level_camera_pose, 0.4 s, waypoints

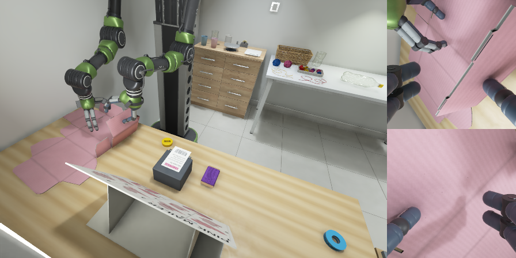R -451 582 678, 18 91 -38, 39 -42 -82, 66, tips 0 -42 146, 12 41 146, -12 41 146. L -301 465 626, -68 73 6, 73 68 -8, 66, tips 0 42 145, 12 -41 147, -12 -41 147. Base. Camera 619, 5 64 77, 100 -7 0
R387646420518591462539458418066t500500500i500500500m500500500 L425616407432573506573568492066t500500500i500500500m500500500 B500500500

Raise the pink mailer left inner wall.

R388649420519589459538455419081t500485501 L420615409432573507573568492066
